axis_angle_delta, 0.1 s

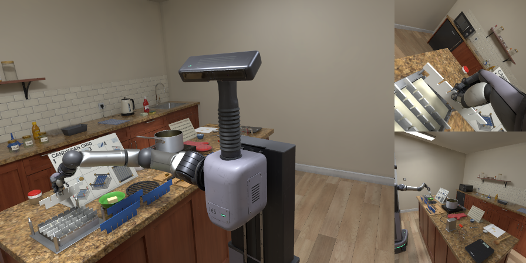R 386 -654 169, 4 -15 -99, 24 -96 15, 0, tips 13 34 104, 21 43 105, 5 44 105, -8 36 46. Base. Camera 665 504 657, -66 -70 -26, -71 70 -8

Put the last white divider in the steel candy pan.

position: 0.0 0.0 0.0; thumb: 0.6 3.0 -1.7; index: -0.6 -1.6 -0.8; middle: -0.1 -1.3 -0.8; ring: 0.0 0.0 0.0
